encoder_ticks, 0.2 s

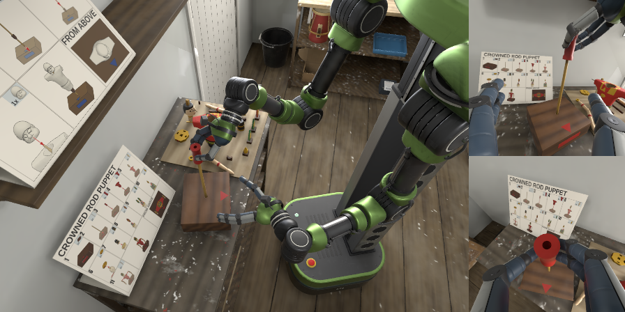R joints -19 14 123 29 -85 95, 608 -7 1097, 75 6 -66, 12 -99 4, 20, tips 0 -19 144, 12 17 146, -12 19 146. L joints 18 -11 113 87 -93 15, 518 130 1019, 82 -57 -9, -57 -82 0, 126, tips 0 75 145, 12 -74 147, -12 -74 147. Torso joints 636. Base. Camera 560 616 1877, -7 -60 -80, -99 15 -4
1827,2209,3446,2376,1079,3129,20,0,-19,144,12,17,146,-12,19,146,2249,1923,3338,3035,987,2224,126,0,75,145,12,-74,147,-12,-74,147,636,0,0,2048

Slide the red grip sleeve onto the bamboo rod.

1827,2202,3444,2377,1087,3125,5,0,-1,137,12,1,139,-12,1,139,2249,1923,3338,3035,987,2224,126,0,75,145,12,-74,147,-12,-74,147,636,0,0,2048
